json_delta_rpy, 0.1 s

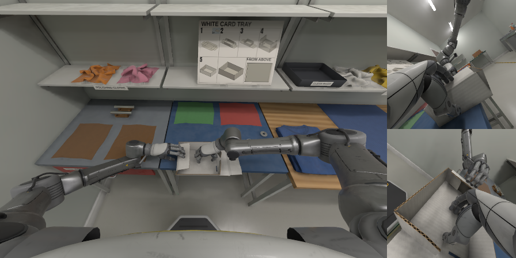R 470 -72 18, 0 0 -100, 0 100 0, 60, tips 13 14 134, 25 92 135, 7 88 135, -11 89 132. L 467 90 59, 1 -70 -71, 1 71 -70, 69, tips 12 -9 134, 25 -93 135, 6 -96 135, -11 -92 131. Base. Head 0 50. Camera 129 1 709, 64 0 -77, 0 -100 0

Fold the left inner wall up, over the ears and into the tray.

{"right": {"grip": 0.44}, "left": {"position": {"x": 0.2, "y": 0.0, "z": -2.4}, "grip": 0.52}}
